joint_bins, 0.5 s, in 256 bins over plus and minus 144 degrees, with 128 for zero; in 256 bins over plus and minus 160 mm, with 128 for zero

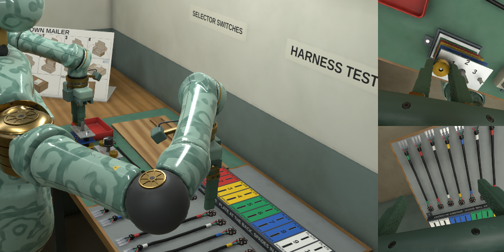R joints 102 72 -80 124 145 -127 98, 380 -321 234, 0 0 -100, 0 100 0, 110. L joints 109 82 -110 133 117 -100 -86, 335 342 121, -1 0 -100, 21 -98 0, 25. Torso joints 333. Base. Camera -77 -1044 764, 47 78 -41, 87 -49 6

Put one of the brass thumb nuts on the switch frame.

128 128 128 128 128 128 128 255 127 128 129 128 128 128 76 42 128 128 128 128
